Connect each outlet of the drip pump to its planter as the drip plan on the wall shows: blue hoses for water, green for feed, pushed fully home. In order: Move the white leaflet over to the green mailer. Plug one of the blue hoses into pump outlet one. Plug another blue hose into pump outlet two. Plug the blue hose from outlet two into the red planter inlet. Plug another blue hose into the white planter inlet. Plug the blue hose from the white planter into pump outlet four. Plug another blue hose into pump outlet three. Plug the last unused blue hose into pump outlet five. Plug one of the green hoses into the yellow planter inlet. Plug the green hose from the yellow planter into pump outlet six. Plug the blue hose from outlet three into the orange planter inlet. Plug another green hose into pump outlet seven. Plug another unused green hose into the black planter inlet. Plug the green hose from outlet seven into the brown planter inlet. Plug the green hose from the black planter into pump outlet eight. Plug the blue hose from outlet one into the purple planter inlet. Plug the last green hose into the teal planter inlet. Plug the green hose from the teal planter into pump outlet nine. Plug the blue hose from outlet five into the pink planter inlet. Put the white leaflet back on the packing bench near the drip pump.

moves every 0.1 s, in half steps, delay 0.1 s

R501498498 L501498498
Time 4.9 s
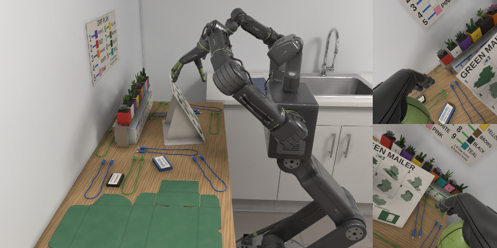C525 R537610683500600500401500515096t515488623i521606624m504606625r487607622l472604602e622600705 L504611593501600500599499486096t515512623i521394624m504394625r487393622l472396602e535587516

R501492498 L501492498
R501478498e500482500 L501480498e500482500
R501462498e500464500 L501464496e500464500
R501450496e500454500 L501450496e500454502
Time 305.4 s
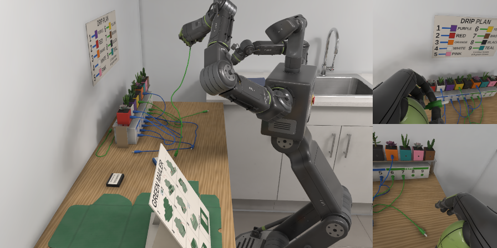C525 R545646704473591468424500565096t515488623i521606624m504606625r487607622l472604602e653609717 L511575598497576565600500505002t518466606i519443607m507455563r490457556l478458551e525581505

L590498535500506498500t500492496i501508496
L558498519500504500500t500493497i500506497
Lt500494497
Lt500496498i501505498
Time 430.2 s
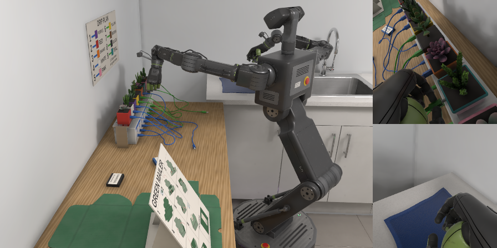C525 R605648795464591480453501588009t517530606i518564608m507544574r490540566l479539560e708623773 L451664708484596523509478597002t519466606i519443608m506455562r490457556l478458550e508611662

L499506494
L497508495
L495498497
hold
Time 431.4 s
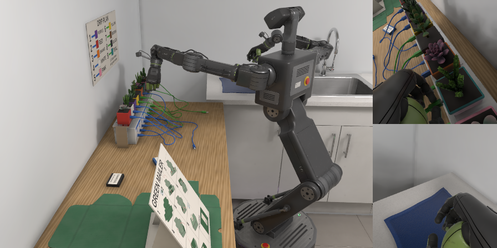C525 R605647795464591480453501588009t517530606i518564608m507544574r490540566l479539560e708623773 L450664709482596522503479598000t518465606i518443608m506455563r490457556l478458551e510613667

L487500497500484500500t504477486i506522483r500500499
L486500493500490500500m500499500
L486500491e542524566
Le535520552
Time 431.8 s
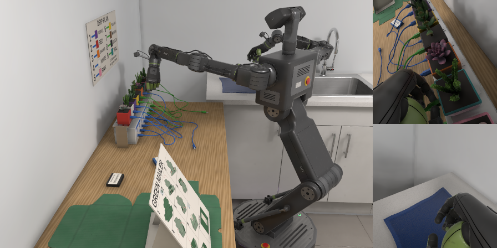C525 R606648795464591480453501588009t517530606i518564608m507544574r490540566l479539560e708623773 L449664709481596520496479598000t517464606i518443608m506455563r490457556l478458551e518617680

Le516510523
Le507504511
Lt504478485i505522483e506504509
L489500490e506504509
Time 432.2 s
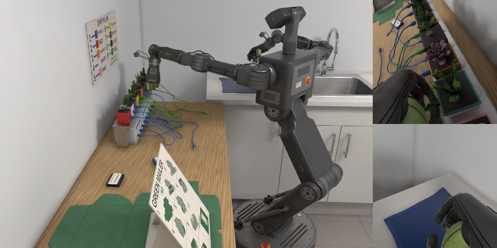C525 R606647795464591480453501588009t517530606i518564608m507544574r490540566l479539560e708623773 L449664709481596520496479598000t517464606i518443608m506455563r490457556l478458551e519617682

hold
hold
hold
L485498489500506502500e470482460
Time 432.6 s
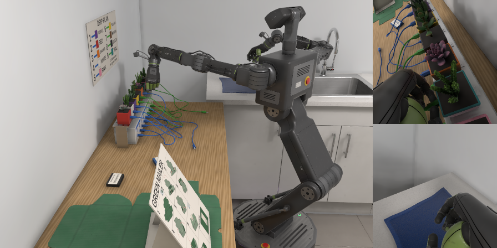C525 R605648795464591480453501588009t517530606i518564608m507544574r490540566l479539560e708623773 L448664709481596520495479598000t516464606i519443608m506455563r490457556l478458551e520618683

L484498485500510502500t504482489i504518488
L488498484500508502500t501494497i501507497
Lt501501500i500499500
L494498491t502503500i500497500
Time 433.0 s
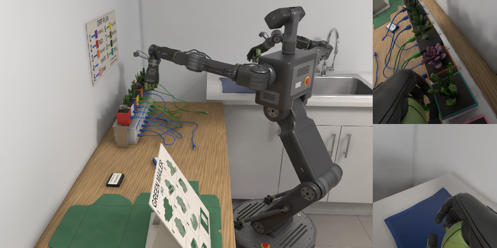C525 R605647795464591480453501588009t517530606i518564608m507544574r490540566l479539560e708623773 L447664708481596521501479598001t514465606i518443608m506455563r490457556l478458551e513614672

Lt502505500i500494500
Lt502506501i499493499m500501505r500502503l500501501
Lt502506502i499496500m500500506r500503504l500502505
Lt502504501m500500506r500502506l500501504
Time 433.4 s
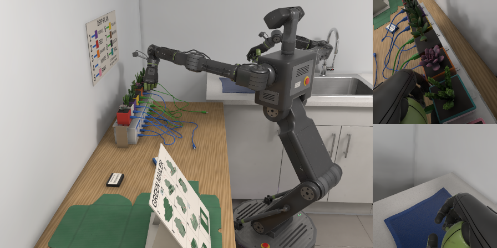C525 R605648795464591480453501588009t517530606i518564608m507544574r490540566l479539560e708623773 L446664708481596520501479598011t516471607i518436608m506455567r490459558l478460553e513614672

Lt502503500m500500505l500501503
L506494499500502510500t502502499m500501504l500500502
L510490500501502520500t502501499m500501504r500500502
L513488495500502527500t501499500m500500502r500500502l501500502
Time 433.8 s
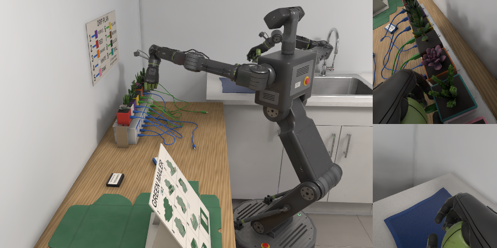C525 R605648795464591480453501588009t517530606i518564608m507544574r490540566l479539560e708623773 L447663708474594521503479598013t518474606i517436608m506456573r490460563l478460557e509611665

L516488496501504531500t499497500m500500501r500500502
L514490497502504524500t499497500r500500502l500500502
L508494498501502512500r500500502l500500502
hold
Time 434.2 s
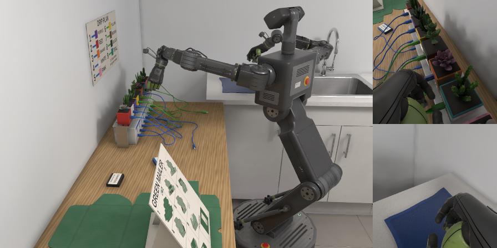C525 R605647795464591480453501588009t517530606i518564608m507544574r490540566l479539560e708623773 L449661708459589522509480598010t518471606i517436608m506456574r490460565l478460559e507608656

Lt500499500
hold
L500502498
L496508501500498500500
